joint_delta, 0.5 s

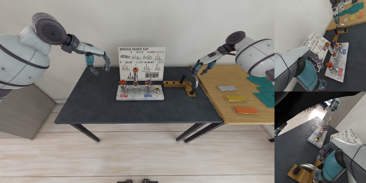R joints 92 56 -60 65 111 -90 -84, 765 -472 965, 1 1 -100, -1 100 1, 34, tips 21 31 153, 34 85 154, 9 85 155. L joints 78 57 -37 120 77 -80 7, 645 211 1084, 0 0 -100, -71 70 1, 40, tips 21 -28 153, 34 -88 155, 9 -88 155. Torso joints 458. Base. Head 0 50. Camera 205 0 1412, 64 0 -77, 0 -100 0

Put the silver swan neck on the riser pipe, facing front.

R493499500500496506497499t500500500 L500500500500500500500501t500500500i500500500m500500500 B500500500
